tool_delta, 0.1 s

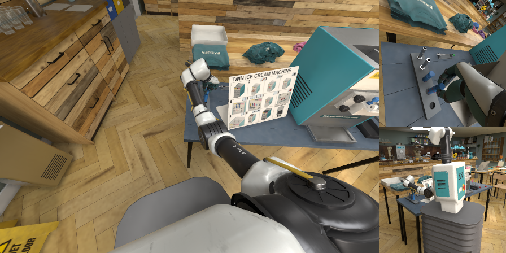R 124 526 609, 0 100 0, 74 0 67, 13, tips 15 33 124, 24 59 125, 6 61 125, -10 41 57, -22 41 51. Base. Head -20 52. Camera 1363, 2 84 55, 100 -3 0

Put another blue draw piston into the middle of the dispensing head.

R485517450500503508488t501513496i498494498m500493497r499500500l500500500 B500500500
